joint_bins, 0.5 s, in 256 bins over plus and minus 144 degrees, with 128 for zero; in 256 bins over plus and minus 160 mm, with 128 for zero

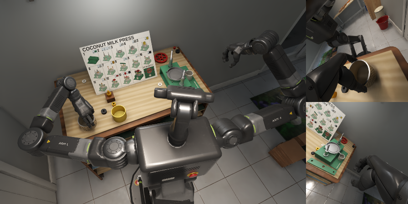R joints 152 81 -107 113 101 -91 24, 365 -369 321, 0 0 -100, 98 18 0, 28, tips 15 25 124, 24 68 125, 7 68 125, -10 40 66, -22 40 59. L joints 84 74 -83 97 119 -110 -121, 318 396 70, 0 0 -100, 85 52 0, 86, tips 15 3 125, 23 -100 126, 6 -97 125, -10 -40 63, -21 -39 57. Torso joints 292. Base. Camera -229 138 977, 54 -12 -83, -19 -98 1

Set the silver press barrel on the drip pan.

128 128 128 128 128 128 128 74 128 128 128 128 128 128 128 128 128 128 128 128 128 128 128 128 128 128 128 128 128 128 189 128 128 128 128 128 128 128 129 128 128 128 126 128 128 126 128 128 128 128
